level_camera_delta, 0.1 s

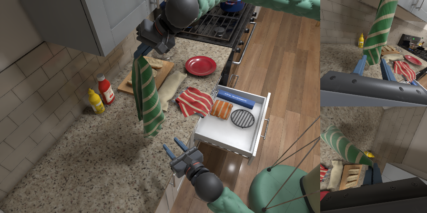R -105 406 567, -68 72 14, -73 -65 -21, 2. L -15 696 394, -54 14 83, 84 0 55, 40. Base. Camera 1366, -6 76 64, 100 8 0

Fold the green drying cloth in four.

R497498501511485499498 L500500500 B500500500
